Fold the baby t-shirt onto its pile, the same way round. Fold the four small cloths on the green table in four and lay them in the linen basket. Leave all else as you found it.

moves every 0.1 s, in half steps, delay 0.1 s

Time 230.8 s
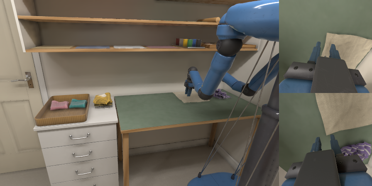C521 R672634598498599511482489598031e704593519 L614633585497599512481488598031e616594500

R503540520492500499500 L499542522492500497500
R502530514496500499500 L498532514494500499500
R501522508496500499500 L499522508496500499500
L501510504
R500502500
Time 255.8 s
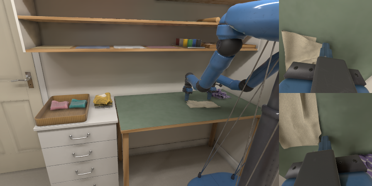C521 R675648602500600500482500598000e703588528 L617648593500600500482500598000e616585514

R500484500 L500482500
R500492500
L500498500
hold
hold
R501502494498500500510 L503502504496500499510
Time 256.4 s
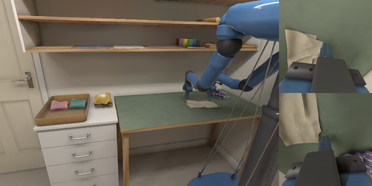C521 R675645603500600500482500598000e703588528 L617645594500600500482500598000e616585514

R503504490494500499517 L505506507492500497515
R504508487494500499500 L505506507490500497500
R504508487494500499526 L505506507490500497522
R504508485494500499500 L505506509490500497500
R504506487496500499500 L505506507492500499500
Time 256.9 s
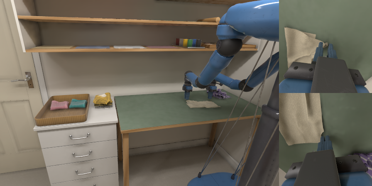C521 R675647600501600495482505598017e703588528 L618647596502600491482509598022e616577523

R503508492 L503506504496500499500
R502510498 L500510500
hold
R500502500
hold
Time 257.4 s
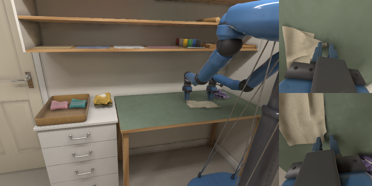C521 R676649598501600494482506598026e704589527 L618649597503599488482512598022e616575525

R500500500498500500500
hold
hold
R500504498 L500506498
R500510498 L500512498
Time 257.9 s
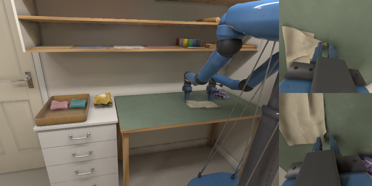C521 R676649598501600493482507598026e704588528 L618649597503599488482512598022e616575525

R500514500 L500514500
R500514500 L500512502
R500512500 L500512500
R500508500 L500508500
R500504500 L502506498
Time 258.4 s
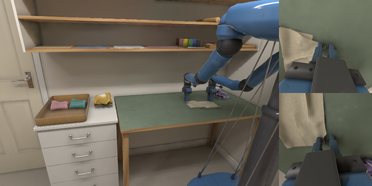C521 R676653598501600493482507598026e703588528 L618652597503599488482512598022e616574526

hold
R500502500 L500502500
R500502500500500500496 L500500500500500500496
hold
hold
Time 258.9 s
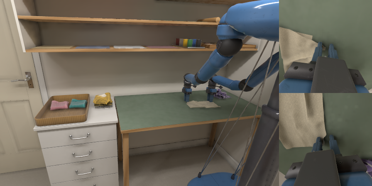C521 R676653598501600493482507598026e703588528 L618653596503599488482512598022e616574526

hold
R500502498500500500496 L500500500500500500495
R501502496
R501500496500500500495 L500500498500500500496
R501500494 L501500496
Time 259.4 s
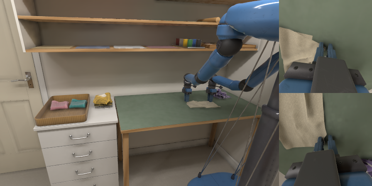C521 R676653598501600493482507598013e704589527 L618653596503599488482512598011e616574526

R501500494500500500496 L501498494
R501500494 L501498494
R501500494500500500497 L501500496500500500496
R501500494 L501500496
R501502494
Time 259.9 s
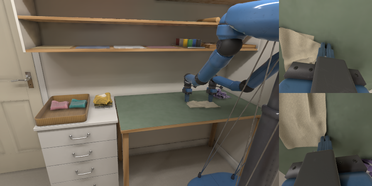C521 R676653597501600493482507598002e704590526 L619653595503599488482512598005e616576524

R501500494 L501502496
R501500494 L501500494
hold
L500502498
hold
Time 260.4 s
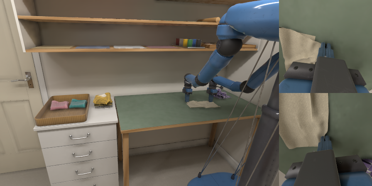C521 R676653596501600493482507598002e704590525 L619653594503599488482512598005e616577523

hold
hold
R502494498 L499494496502500502500
R503486495502500502500 L499484492506500501500
R505478495506500501500 L498476486508500503495
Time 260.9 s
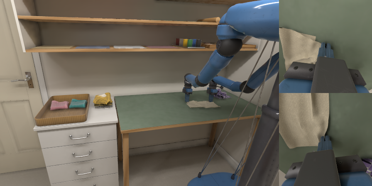C521 R677652595501600493482507598002e704590525 L619652594502599489482511598004e616578522

R507474491506500501500 L497472480508500503500
R506474487506500501500 L496472474508500501500
R506476485 L496476472508500501500
R506478485502500500500 L496482474506500501500
R506482485502500500500 L497486476504500501500
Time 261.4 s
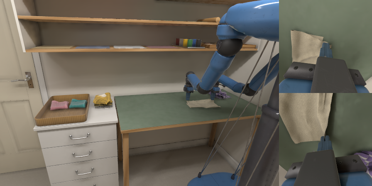C521 R678645592500600499482501598002e707594518 L618645587501600498482502598000e616589508

R503490492 L498492484
L499496494
hold
R500500500
L501500504500500500510
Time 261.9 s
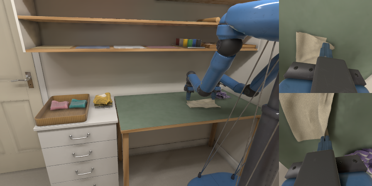C521 R679644591500600499482501598002e707595517 L617644585500600499481501598000e616591506

L501502508498500500509
L504506512496500499517
L504506516496500499500
L503504518496500499515
L502506516
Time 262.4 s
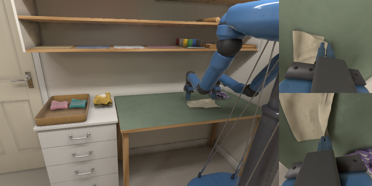C521 R679644591500600499482501598002e707595517 L618645588501600496481504598010e616588510

L504506514498500500516
L504504516496500501500
L502506512
L501512506
L500518502
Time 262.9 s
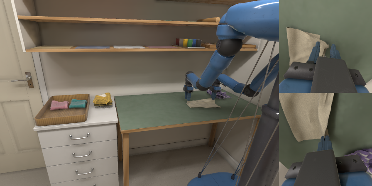C521 R679644591500600499482501598002e707595517 L619647592501600493481507598033e617583516

L500518500
L500516498
L500514500
L500514500
L500510500
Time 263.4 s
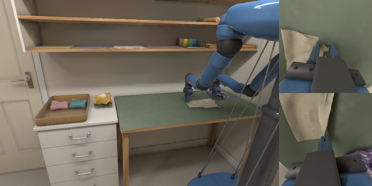C521 R679644591500600499482501598002e707595517 L619652592501600493481507598033e617583516

L500506500
L500504500
hold
hold
L500500500500500498495
hold
